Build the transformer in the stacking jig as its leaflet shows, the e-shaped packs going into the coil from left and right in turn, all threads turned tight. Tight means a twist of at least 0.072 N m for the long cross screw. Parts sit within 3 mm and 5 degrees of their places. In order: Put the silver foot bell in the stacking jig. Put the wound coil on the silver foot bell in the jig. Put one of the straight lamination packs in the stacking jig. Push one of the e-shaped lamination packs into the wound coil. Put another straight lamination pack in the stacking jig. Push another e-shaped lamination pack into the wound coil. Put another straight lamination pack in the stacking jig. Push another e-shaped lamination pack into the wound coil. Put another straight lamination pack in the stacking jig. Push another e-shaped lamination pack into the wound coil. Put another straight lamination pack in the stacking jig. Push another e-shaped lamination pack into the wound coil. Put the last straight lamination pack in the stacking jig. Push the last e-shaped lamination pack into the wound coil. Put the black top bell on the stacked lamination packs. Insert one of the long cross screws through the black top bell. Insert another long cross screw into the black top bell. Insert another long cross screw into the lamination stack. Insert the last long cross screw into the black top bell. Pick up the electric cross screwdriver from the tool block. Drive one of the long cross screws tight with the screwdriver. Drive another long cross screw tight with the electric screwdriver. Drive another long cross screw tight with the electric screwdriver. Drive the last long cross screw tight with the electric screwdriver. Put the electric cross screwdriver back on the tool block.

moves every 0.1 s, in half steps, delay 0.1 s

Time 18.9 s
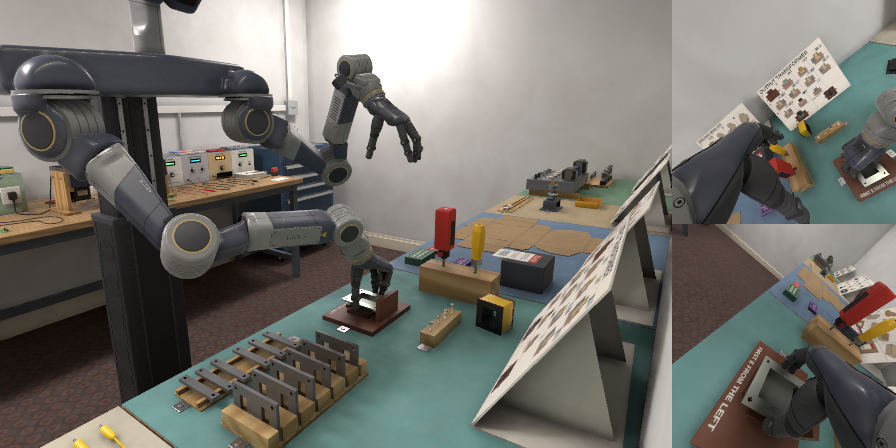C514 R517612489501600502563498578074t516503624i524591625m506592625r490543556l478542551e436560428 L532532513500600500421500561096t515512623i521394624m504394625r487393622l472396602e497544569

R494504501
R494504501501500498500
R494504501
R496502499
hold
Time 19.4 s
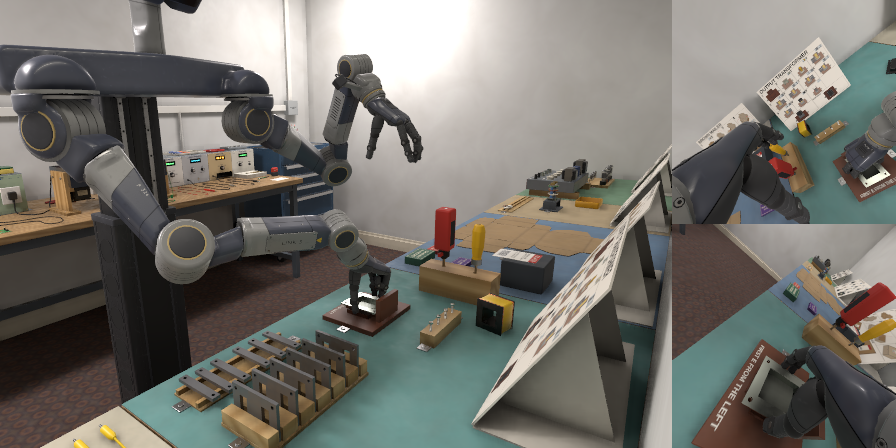C514 R517614489503600502563496578074t515503624i524591625m506592625r490543556l478542551e433562427 L532532513500600500421500561096t515512623i521394624m504394625r487393622l472396602e497544569

R497498500
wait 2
Lr500502500
Li501500500m501500500r500520501l501508504
Li502500500r501551487l503537506
Li502500500m502500500r502561457l507561486
Lr502540448l506552460
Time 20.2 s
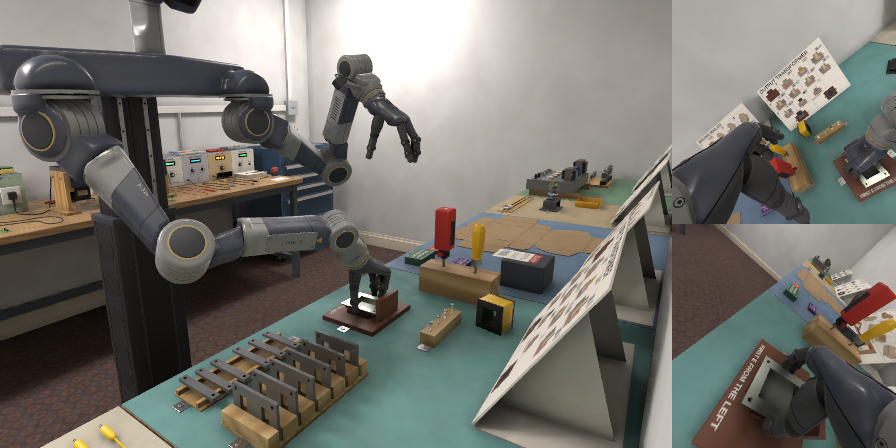C514 R517614489503600502563496578074t515503624i524591625m506592625r490543556l478542551e433562427 L532532513500600500421500561096t515512623i523395624m505394625r488434615l474423609e497544569

Lr502513464l504525456
Lr501501488l500503472
Lr500500498l500500492
Rt501526498i499486500m500487499 Lt500496501i500503501m500504500r500500496l500499496
Rt500509500i500495500m500496500 Lt500494502i500506502m500503501
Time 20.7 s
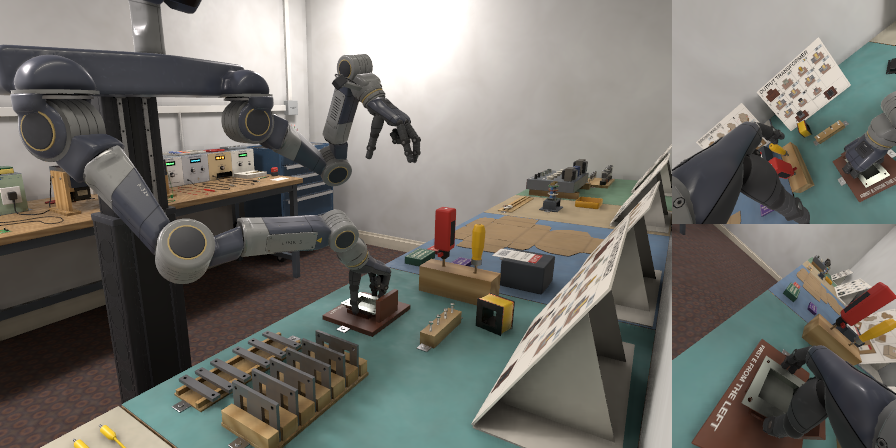C514 R517614489503600502563496578074t515503624i524591625m506592625r490543556l478542551e433562427 L532532513500600500421500561096t515511623i523395625m506395625r490460569l479462562e497544569

Rt500499500i500501500m500501500 Lt500498501i500503501m500503500
Rt500498500i500502500m500502500
Rt500498500i500503500m500503500
Rt500497500i500504500m500504500
Rt500491500i500506501m500509500r500498504l500500503
Rm500507500r500499503l500499503
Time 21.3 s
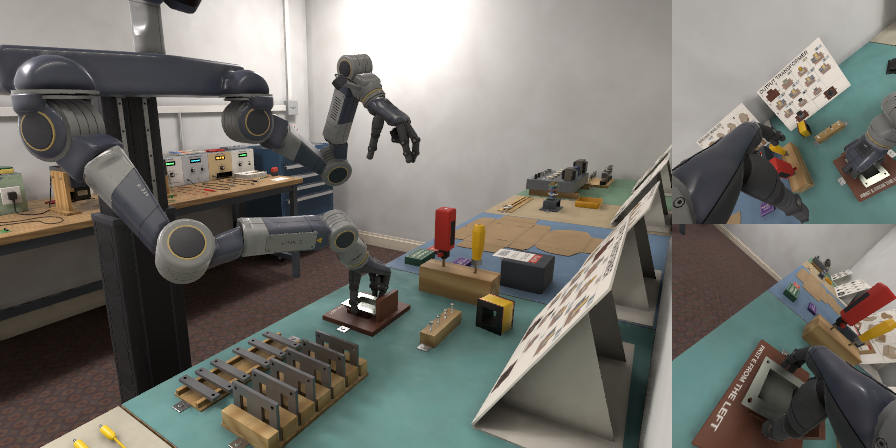C514 R517614489503600502563496578084t515497624i524597625m506597625r490543556l478542551e433562427 L532532513500600500421500561096t515509624i523398626m506398625r490460566l478461560e497544569

Rt500496500i500504500m500504500r500498506l501498506
Rr500499504
Rr500500504l500500503
Rr500500502l500500502
R497494500r500500502
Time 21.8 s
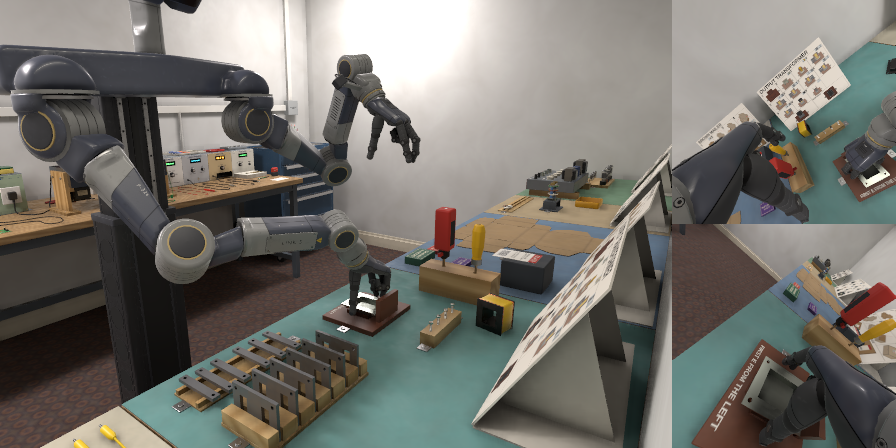C514 R517614489503600502563496578096t515491624i524601626m506602625r490541563l479540557e433562427 L532532513500600500421500561096t515509624i523398626m506398625r490460566l478461560e497544569

R497472500r500500502
R495446496r500500502l501500501
R487424487r500499501e505484474
R474416478e498486463
R447436454
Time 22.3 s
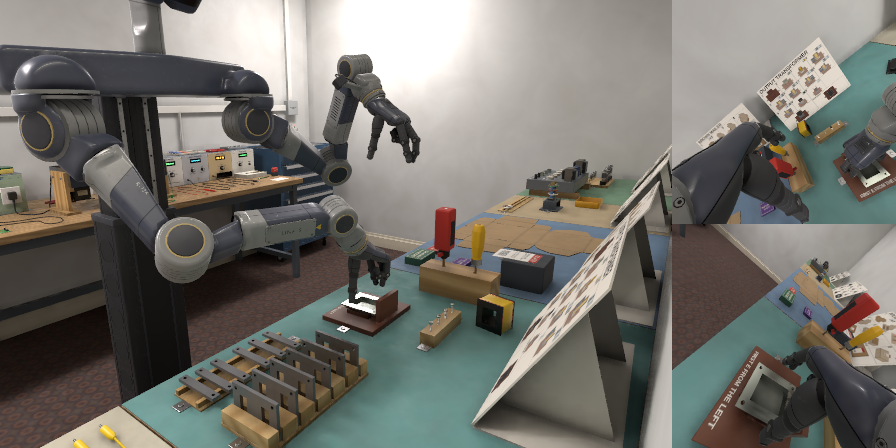C514 R516604488503600502563496578096t515491624i524601626m506602625r490541566l479539559e434560424 L532532513500600500421500561096t515509624i523398626m506398625r490460566l478461560e497544569

R424464431
R413480420
R410484417 L496500499500500497500
R411486418500498503500e416534465 L495516496495500491500e474524510
R411486418e415530472 L491534493487500485500e448550518
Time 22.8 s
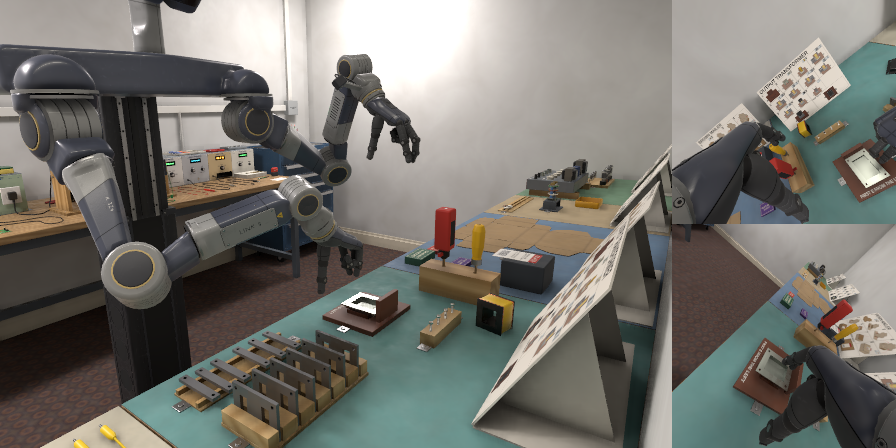C514 R497593470504600503563495577096t515491624i524601626m506602625r490540566l479539559e417568411 L532532513500600500421500561096t515509624i523398626m506398625r490460566l478461560e496544569

R411484418e414528484 L487546490482500478500e422572515
R410484420499498502500e414528497 L489552489480500474500e404584504
R410484417e418524505 L488554486480500474500e389590487
R410486417e422522513 L487554485480500474500e377594465
R411486418500498503500 L487554485480500474500e365594436
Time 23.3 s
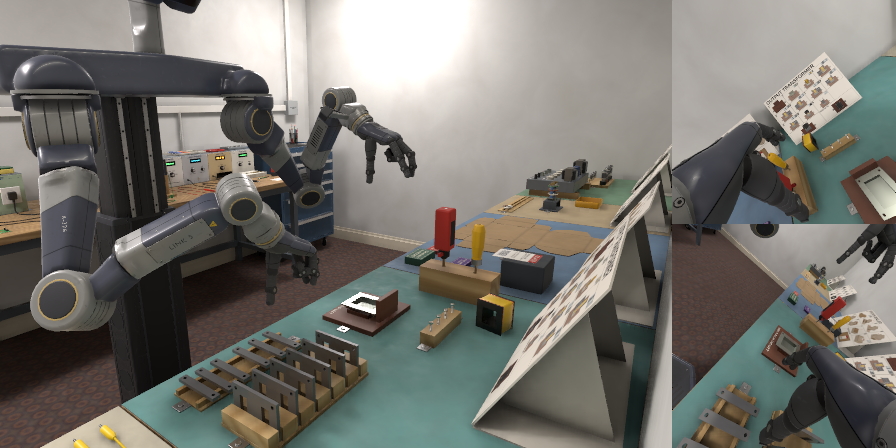C514 R474589448504600503562496578096t515491624i524601626m506602625r490540566l479539559e393576409 L531544510520597484423525559096t515509624i523398626m506398625r490460566l478461560e474563571

R411486418 L488554486480500474500e362588400
R413484417 L491542488483500477500
R413484417500498500500e447502509 L493530489488500483500
R416486422e440488486 L495518494493500489500
R422488427e432476467
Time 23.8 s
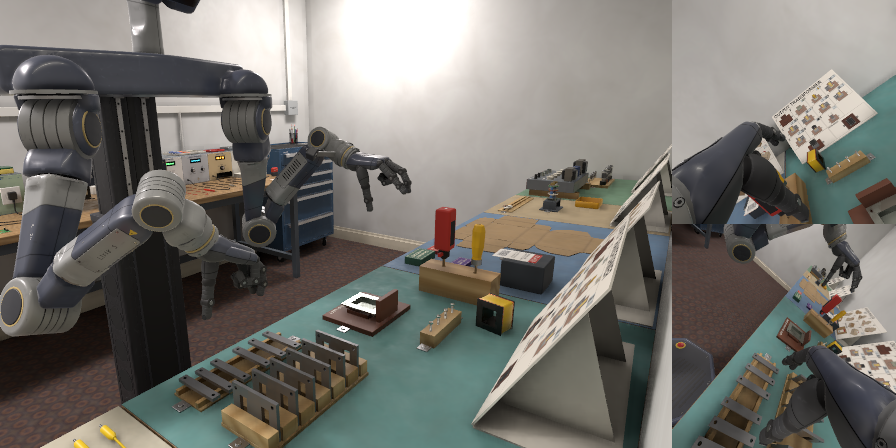C514 R451584426504600503562495578096t515491624i524601626m506602625r490540566l479539559e376580414 L529556505540586469432551553096t515509624i523398626m506398625r490460566l478461560e443584543

R437490444e440472466 L497502500
R455492463e457476474
R476496482e479484484
hold
hold
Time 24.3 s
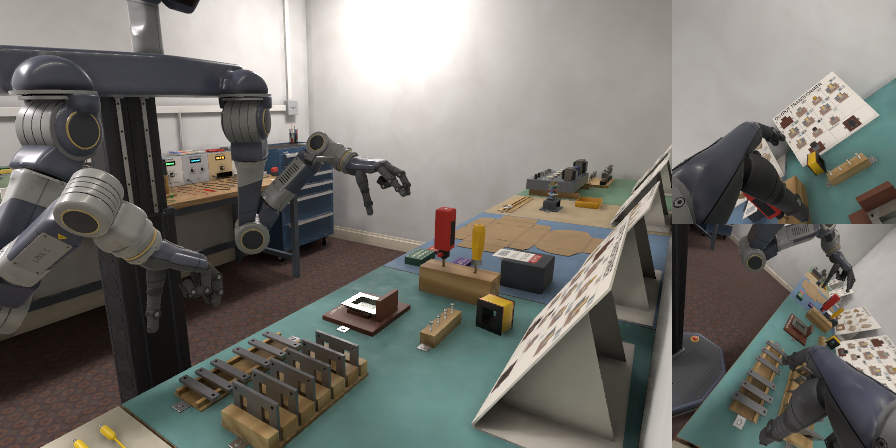C514 R436582412504600503561495579096t515491624i524601626m506602625r490540566l479539559e362575408 L529557505542585468433553552096t515509624i523398626m506398625r490460566l478461560e442585537

hold
hold
R499498502500500500500
L498500503
L496500505
hold
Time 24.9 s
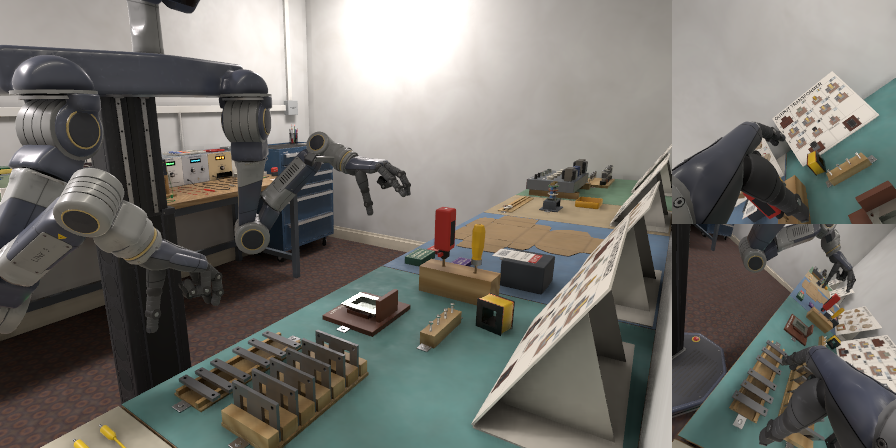C514 R437582412503600503561496579096t515491624i524601626m506602625r490540566l479539559e362574408 L529557505542585468433553552096t515509624i523398626m506398625r490460566l478461560e442585537

hold
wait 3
L498500499497500500500
L498504496496502502500e497500498
R497500500 L498506493498502503500e496500499
L498506493498500503500e495500496
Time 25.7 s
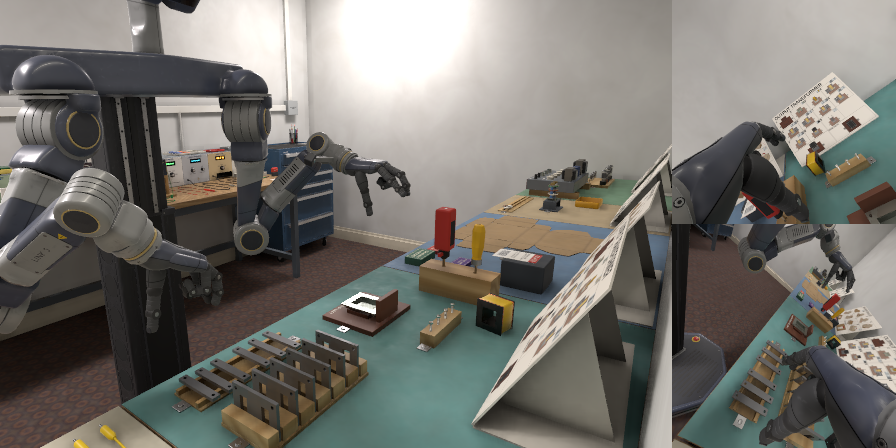C514 R437582412503600503561496579096t515491624i524601626m506602625r490540566l479539559e362574408 L529558504540585466433553552096t515509624i523398626m506398625r490460566l478461560e441585536

L497506490495500504500e495502491
L497508488492502504500e493502489
L497508485491502505500e494502488
L498508483491502505500e495500486
L500508480491502505500e497500485
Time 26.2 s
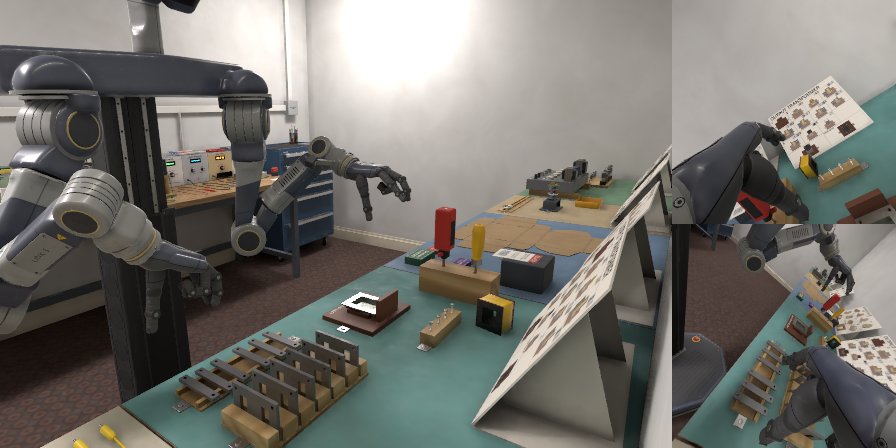C514 R436582412503600503561496579096t515491624i524601626m506602625r490540566l479539559e362574408 L529560501537584461431553550096t515509624i523398626m506398625r490460566l478461560e440585533

L502506478489502504500e498500483
L501502476489504504500e499502482
L502500474489504504500e503502480
L502498471488504503500e502502478
L505494471486502502500e503502477
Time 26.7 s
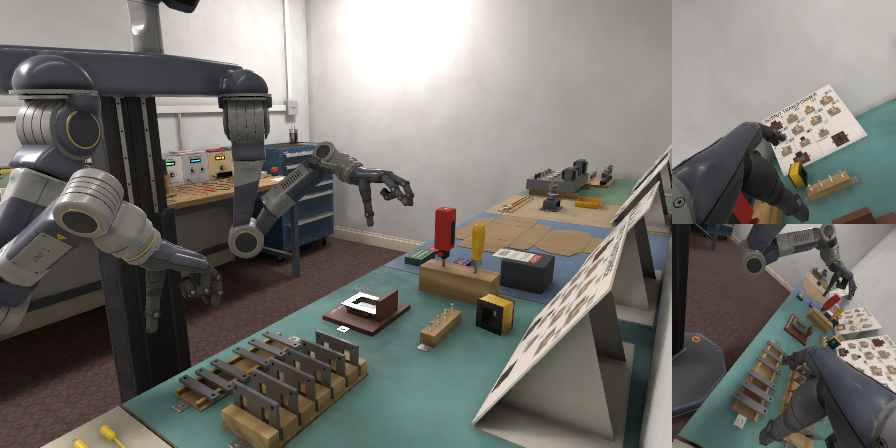C514 R436582412503600503561496579096t515491624i524601626m506602625r490540566l479539559e362574408 L529561494532582452430554546096t515509624i523398626m506398625r490460566l478461560e440585528

L509490472487502500500e508500476
L510488467487504500500e513500477
L512484469488504499500e518500481
L513480470488506499500e521500483
L516476469490506497500e525498484
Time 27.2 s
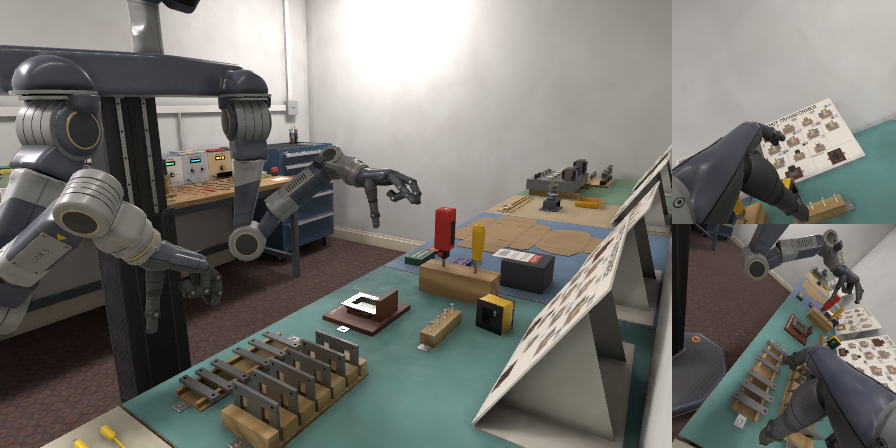C514 R436582412503600503561496579096t515491624i524601626m506602625r490540566l479539559e362575408 L532559485530576442431559542096t515509624i523398626m506398625r490460566l478461560e442586522

L518472471491504495500e527498488
L516472472492504494500e529500492
L517470475493506492500e531500496
L520470478496506492500e536498500
L520472480498504493500e536496505
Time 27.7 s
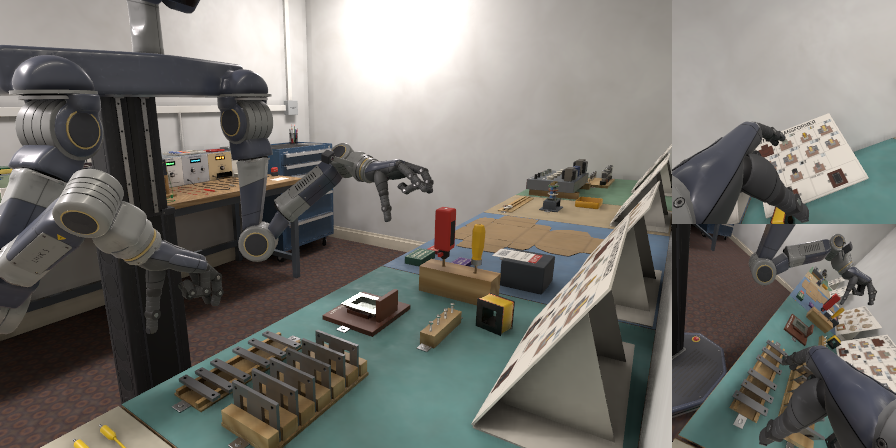C514 R436582412503600503561495579096t515491624i524601626m506602625r490540566l479539559e362574408 L537551476530570435436565540096t515509624i523398626m506398625r490460566l478461560e450585520

L519476482499504492500e535498510
L518478486502504491500e535496514
L519482489505504491500e535494520
L517486491506504492500e534494524
L516494495509502495500e534494529
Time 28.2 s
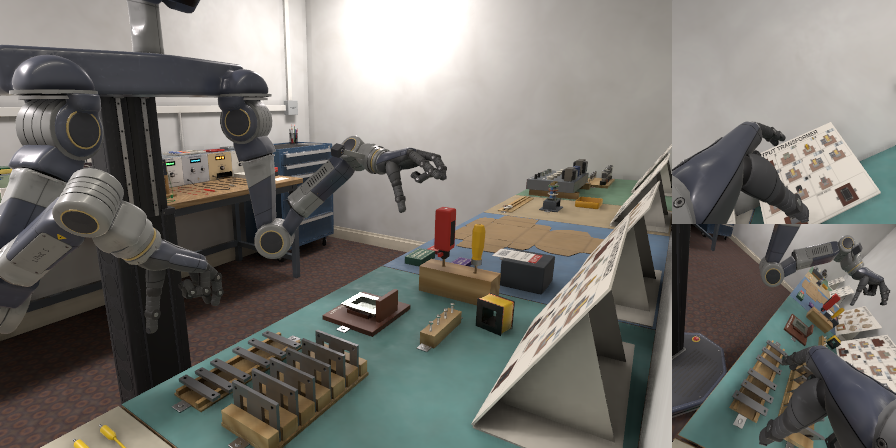C514 R436582412503600503561496579096t515491624i524601626m506602625r490540566l479539559e362575408 L544545471533568435443569544096t515509624i523398626m506398625r490460566l478461560e462584524

L516500499511502496500e530492533
L516506502512502497500e526490538
L515512504512502497500e522490540
L514520508514502498500e519490540
L511526511516500499500e515490542
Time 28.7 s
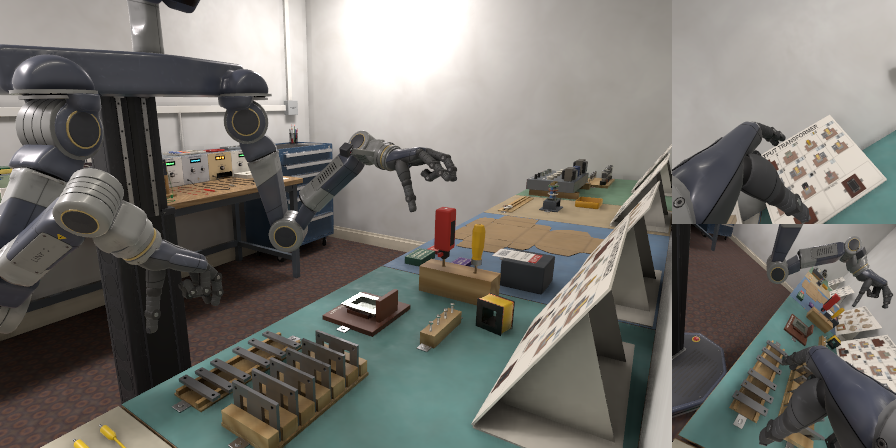C514 R436582412503600503561496579096t515491624i524601626m506602625r490540566l479539559e362574408 L548546471534574441446566552096t515509624i523398626m506398625r490460566l478461560e468582532

L512530514517500501500e511490544
L511536519516500502500e508490545
L508538522515500504500e505490542
L507542523516498505500e501490541
L504542524516498505500e499488540
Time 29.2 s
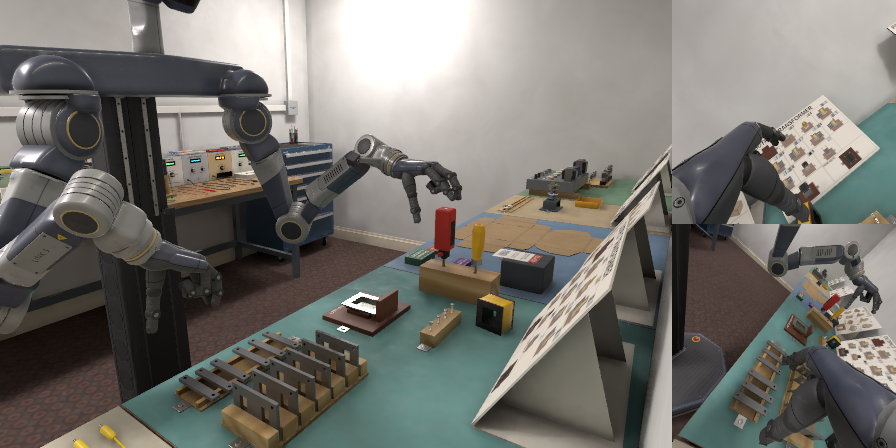C514 R436582412503600503561496579096t515491624i524601626m506602625r490540566l479539559e362574408 L552557477532583454445556562096t515509624i523398626m506398625r490460566l478461560e470579546

L502542527514498505500e496488538
L499542527512498507500e496490535
L498540526512498507500e495490532
L499536524511498506500e495490529
L497534523511498506500e493490525
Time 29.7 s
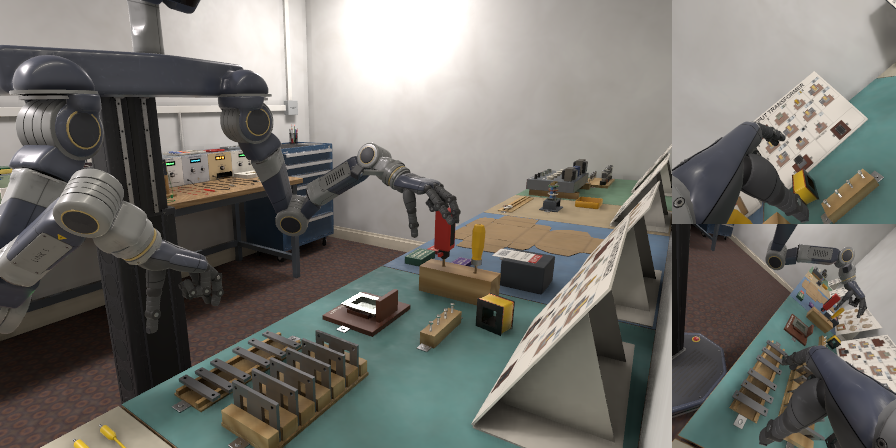C514 R436582412503600503561496579096t515491624i524601626m506602625r490540566l479539559e362575408 L552568483528589465441545567096t515509624i523398626m506398625r490460566l478461560e469576554

L496530522509498505500e494492521
L495524519508498503500e495494516
L496520515505498504500e497496513
L497514510505498504500e500496510
L497508508e499496507
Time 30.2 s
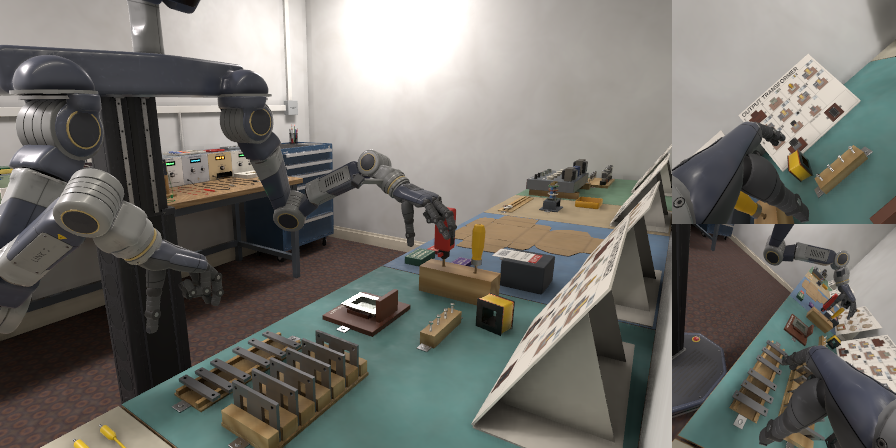C514 R436582412503600503561496579096t515491624i524601626m506602625r490540566l479539559e362575408 L552577489525593472438537569096t515509624i523398626m506398625r490460566l478461560e467575559

hold
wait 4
L498498499
hold
hold
hold
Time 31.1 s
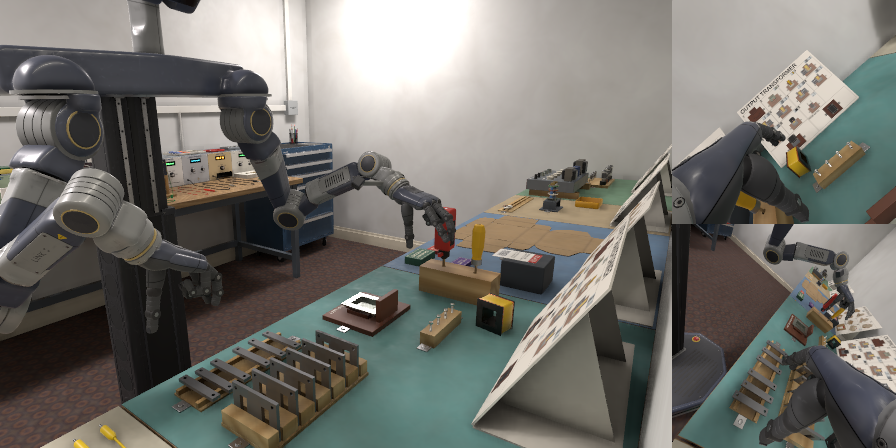C514 R436582412503600503561496579096t515491624i524601626m506602625r490540566l479539559e362574408 L552577489524593473437536569096t515509624i523398626m506398625r490460566l478461560e467574560

L517508491505500504500
L540516478510502510500
L564526463516502515500
L581534454519500518500
L589536450522500517500
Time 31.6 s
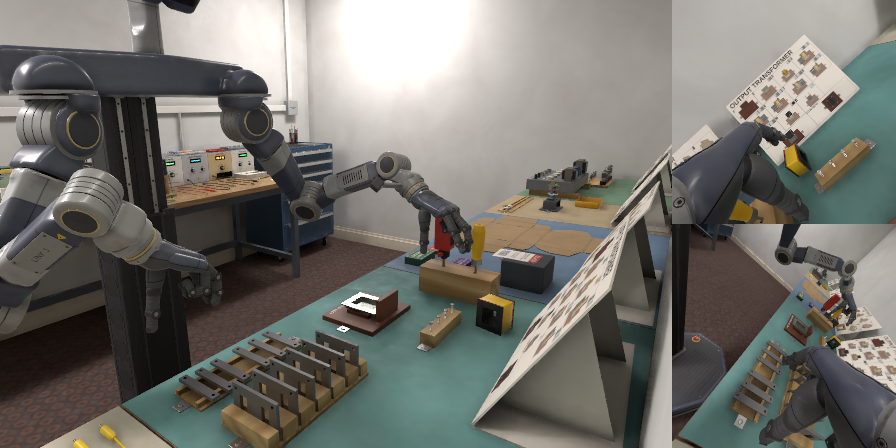C514 R437582412503600503561496579096t515491624i524601626m506602625r490540566l479539559e362574408 L564583483513598484435521573096t515509624i523398626m506398625r490460566l478461560e486565558

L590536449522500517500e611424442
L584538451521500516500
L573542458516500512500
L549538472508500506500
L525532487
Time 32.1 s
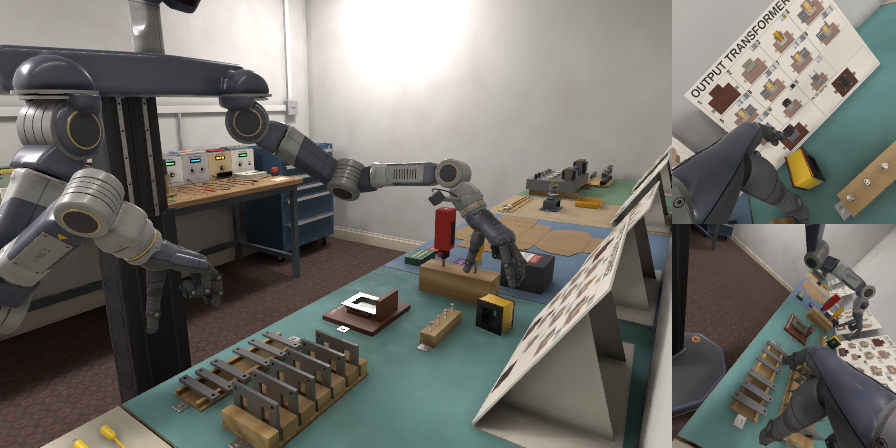C514 R437582412503600503561496579096t515491624i524601626m506602625r490540566l479539559e362574408 L585594471499600500434500575096t515509624i523398626m506398625r490460566l478461560e508549540

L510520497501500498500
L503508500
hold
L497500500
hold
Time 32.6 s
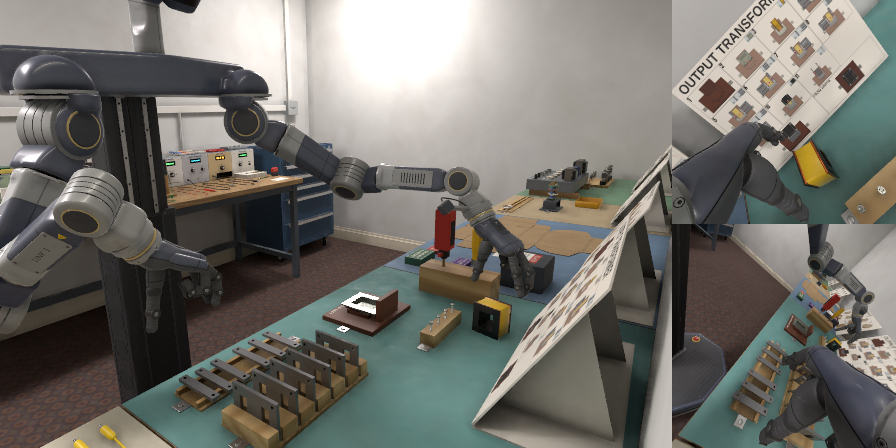C514 R436582412503600503561496579096t515491624i524601626m506602625r490540566l479539559e362575408 L587597471500600500434500575096t515509624i523398626m506398625r490460566l478461560e509549538

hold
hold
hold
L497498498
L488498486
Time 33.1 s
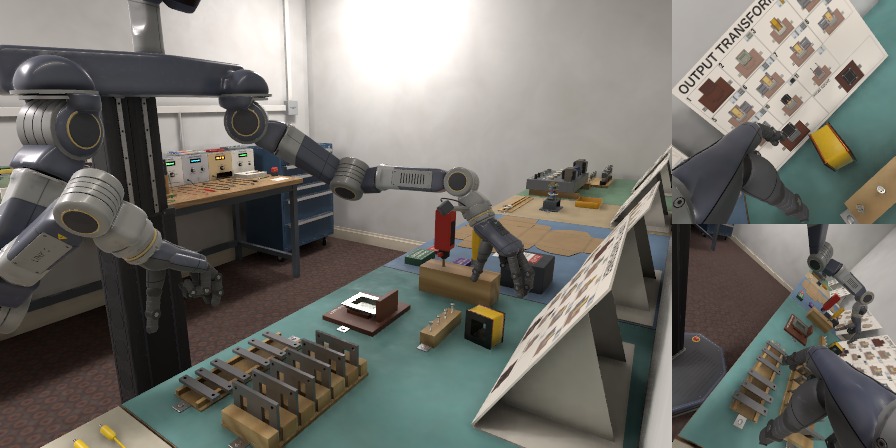C514 R436582412503600503561496579096t515491624i524601626m506602625r490540566l479539559e362574408 L586597470500600500434500575096t515509624i523398626m506398625r490460566l478461560e509549538

L475498470500502500500
L463498456500504500500
L461498449500506500500
L468498457e501500488
L476500472500502500500
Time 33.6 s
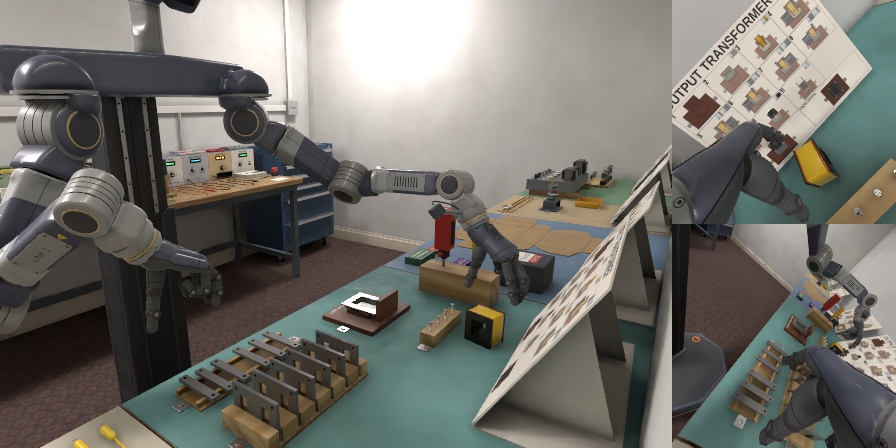C514 R436582412503600503561496579096t515491624i524601626m506602625r490540566l479539559e362574408 L579597461500600500436500577096t515509624i523398626m506398625r490460566l478461560e508551536

L487498485
hold
L497498500
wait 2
L492522494498502499500
L487544487
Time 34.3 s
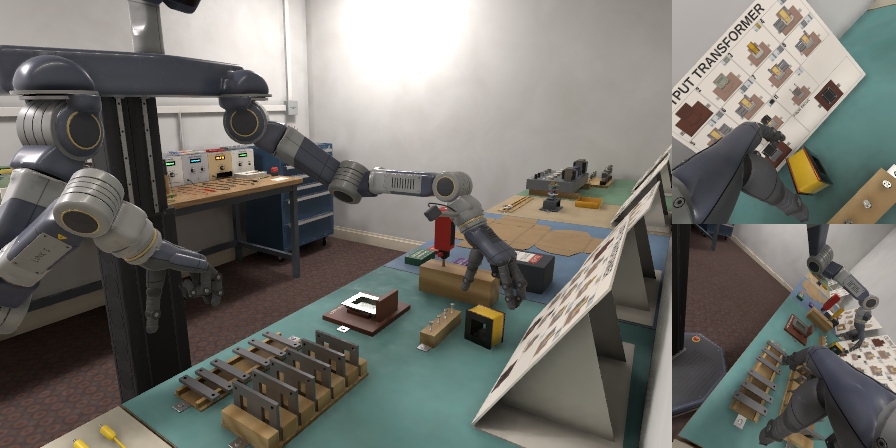C514 R436582412503600503561496579096t515491624i524601626m506602625r490540566l479539559e362575408 L577597457500600500437500577096t515509624i523398626m506398625r490460566l478461560e508552534

L489550491
L496540499
L497524500
L497506500500500500500
hold
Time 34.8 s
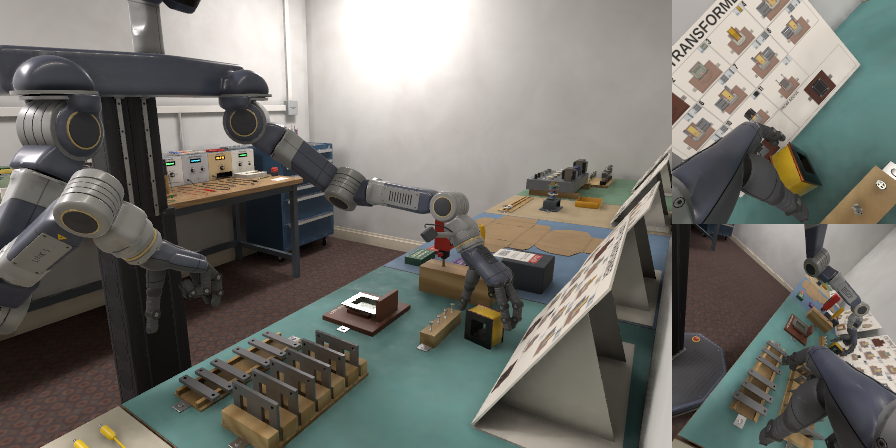C514 R436582412503600503561496579096t515491624i524601626m506602625r490540566l479539559e362575408 L575608456500600500437500578096t515509624i523398626m506398625r490460566l478461560e505555533

hold
Lt500495501i500503500m500504500
Li500504500m500505500
Li501504500m500505500
Lt500498500i501504500m500505500
Li500504500m500505500
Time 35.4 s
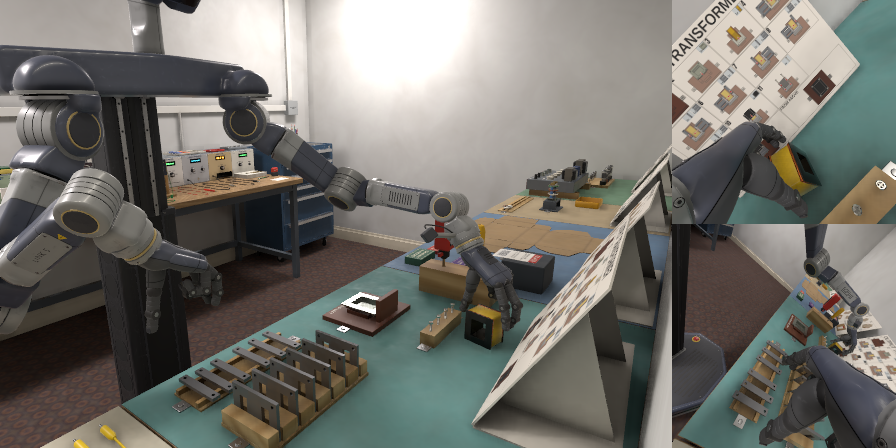C514 R436582412503600503561496579096t515491624i524601626m506602625r490540566l479539559e362575408 L575608456500600500437500578087t515505625i523402626m506403625r490460566l478461560e506555532

Li500504500m500505500
Lt500499499i500503500m500505500
Lt500497500i500503500m500505500
Lt500496500i500504500m500505500
Lt500496500m500505500
